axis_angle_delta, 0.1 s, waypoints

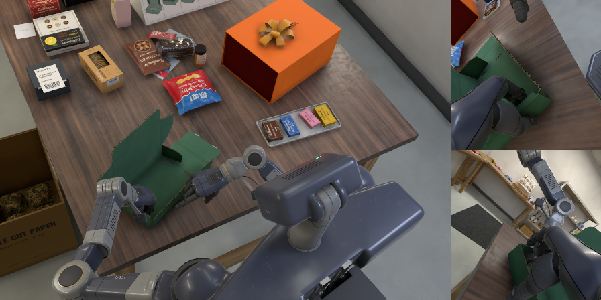R 405 -8 113, 17 40 -90, 12 90 43, 70, tips 15 -12 123, 16 102 125, 6 43 74, -10 42 64, -21 39 60. L 497 116 21, -1 16 -99, -11 98 16, 3, tips 17 -31 125, 24 -50 124, 6 -47 125, -10 -43 57, -22 -42 51. Base. Camera -178 476 1496, 41 -41 -82, -60 -80 10

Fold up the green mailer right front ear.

right position: -0.6 -2.8 0.6; rotation: 0.05 0.80 0.60 2.4; gripper: 7.0; thumb: 0.0 0.0 0.0; index: 0.0 0.4 -0.2; middle: 0.0 0.0 0.0; ring: 0.0 0.0 0.0; little: 0.0 0.0 0.0
left position: -1.6 -0.5 -0.4; rotation: -0.28 0.16 0.95 2.4; gripper: 0.0; thumb: 0.5 -4.7 -2.5; index: -0.5 1.4 -0.8; middle: -0.3 2.0 -1.3; ring: 0.0 0.0 0.0; little: 0.0 0.1 0.1
base: 0.0 0.0 0.0
